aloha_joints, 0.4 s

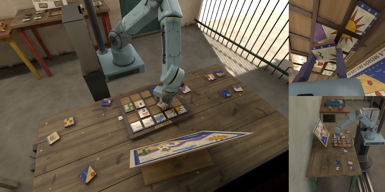R joints 57 46 -34 103 23 49 22, 145 -512 69, -1 0 -100, 58 -82 0, 51. Torso joints 529. Base. Camera -113 -899 656, 22 63 -75, 93 -37 -4
[1.002, 0.805, -0.591, 1.790, 0.400, 0.858, 0.377, 0.71, 0.529, 0.000, 0.000, 0.000]

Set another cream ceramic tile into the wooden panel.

[0.795, 0.890, -0.741, 1.766, 0.540, 0.946, 0.880, 0.65, 0.529, 0.000, 0.000, 0.000]
